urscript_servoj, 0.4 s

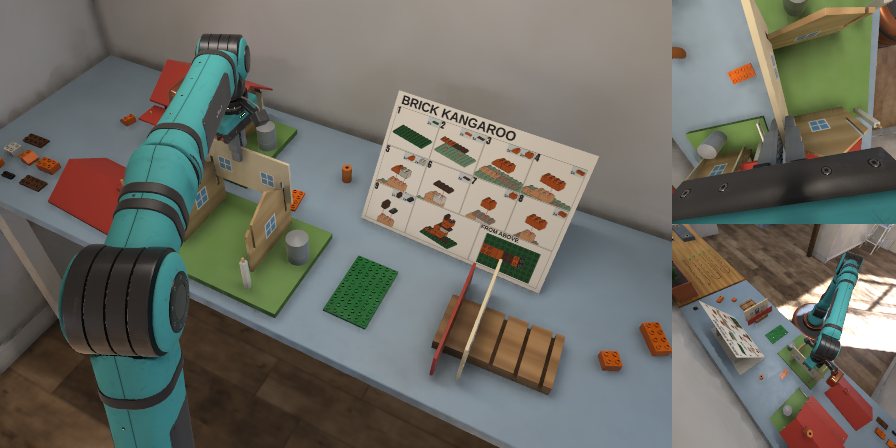R joints -34 12 86 0 82 -65, 661 403 193, 0 0 -100, -99 -15 0, 5. Base. Camera 51 -311 977, 54 41 -74, 60 -80 0
servoj([-0.5924, 0.2145, 1.4949, -0.0033, 1.4300, -1.1318])
rq_move(243)
set_base([0.000, 0.000, 0.0000])

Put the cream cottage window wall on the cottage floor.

servoj([-0.5928, 0.2163, 1.5134, -0.0037, 1.4090, -1.1312])
rq_move(255)
set_base([0.000, 0.000, -0.0001])
